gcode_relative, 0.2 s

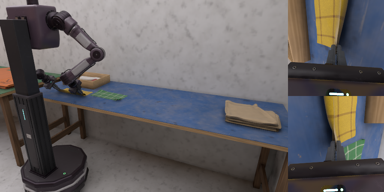R 233 -156 38, 66 8 -75, 75 1 66, 2. L 230 102 38, 65 -6 -76, -76 0 -65, 2. Base. Camera -946 -1266 576, 85 39 -35, 41 -91 0

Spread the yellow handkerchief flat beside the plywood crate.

T1 G91 G1 X-10.0 Y0.2 Z-9.2 A0.3 B-2.5 C0.2 S5.0
T2 G91 G1 X-9.8 Y0.7 Z-9.3 A0.1 B-2.7 C0.1 S5.1
